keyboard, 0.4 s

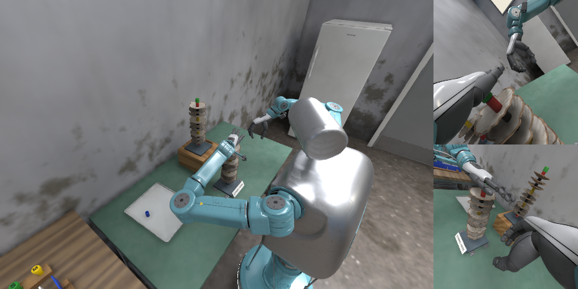R 258 652 927, -4 95 -30, -99 0 14, 37, tips 15 21 124, 24 73 125, 6 73 125. L 115 655 818, 14 89 44, -19 46 -87, 29, tips 56 -104 74, 26 -143 97, 4 -153 102. Base. Camera 930, 2 61 79, 100 -4 0

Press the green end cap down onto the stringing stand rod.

R> a58 r44 s43 i2 q4 L> a37 r32 s32
